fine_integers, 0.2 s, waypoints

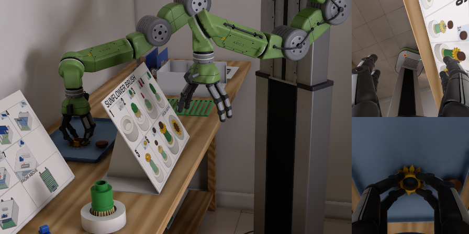R 618 -280 23, 0 0 -100, -60 80 0, 20, tips 19 -18 146, 18 18 146, -18 18 146, -18 -18 146. L 413 133 181, 0 0 -100, 29 -96 0, 126, tips 18 74 147, 18 -74 147, -18 -74 147, -18 74 147. Base. Camera 1443 1381 757, -56 -75 -34, -80 60 -3
61800,-28040,2331,9985,-29786,3,1977,1910,-1780,14562,1842,1798,14567,-1842,1790,14558,-1842,-1834,14555,41287,13270,18121,31062,4576,25,12610,1842,7400,14657,1842,-7406,14654,-1842,-7406,14654,-1842,7408,14654,0,0,0

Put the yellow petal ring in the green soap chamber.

63201,-27848,7331,9825,-29849,128,477,1867,426,13526,1842,-1403,12913,-1842,-1398,12905,-1842,1388,12918,41306,13280,18117,31037,4572,29,12610,1842,7400,14657,1842,-7408,14653,-1842,-7408,14653,-1842,7408,14653,-34,-45,-2
